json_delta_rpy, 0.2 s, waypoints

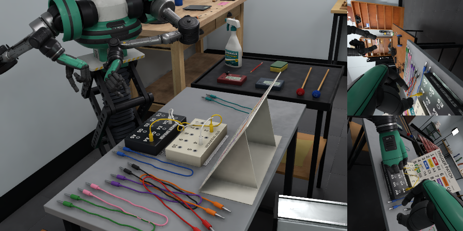R 366 -296 1045, 16 -7 -98, 37 93 0, 8, tips 15 30 124, 16 63 125, 6 44 74, -10 40 66, -21 39 60. L 366 -132 973, 69 23 -69, -33 95 -1, 8, tips 15 -30 124, 15 -63 126, 7 -44 74, -10 -41 66, -21 -39 60. Base. Camera 1606 -675 1550, -76 47 -46, 55 83 -7

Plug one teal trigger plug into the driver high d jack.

{"right": {"position": {"x": 0.2, "y": 0.6, "z": 0.1}, "rotation": {"roll": 0.0, "pitch": 0.1, "yaw": 0.1}, "grip": 0.08, "thumb": {"thumb_x": 0.3, "thumb_y": 0.7, "thumb_z": -0.3}, "index": {"index_x": -0.2, "index_y": 0.4, "index_z": 0.1}, "middle": {"middle_x": -0.9, "middle_y": 0.0, "middle_z": 0.1}, "ring": {"ring_x": -0.3, "ring_y": 0.1, "ring_z": -0.6}, "little": {"little_x": 0.3, "little_y": 0.0, "little_z": 0.4}}, "left": {"position": {"x": 1.3, "y": 52.0, "z": -10.6}, "rotation": {"roll": -1.9, "pitch": 6.2, "yaw": -0.6}, "thumb": {"thumb_x": 0.2, "thumb_y": 0.0, "thumb_z": 0.0}, "index": {"index_x": -0.3, "index_y": 0.2, "index_z": 0.0}, "middle": {"middle_x": 0.0, "middle_y": 0.4, "middle_z": -0.4}, "ring": {"ring_x": 0.0, "ring_y": 0.0, "ring_z": 0.1}, "little": {"little_x": 0.2, "little_y": 0.1, "little_z": -0.4}}}
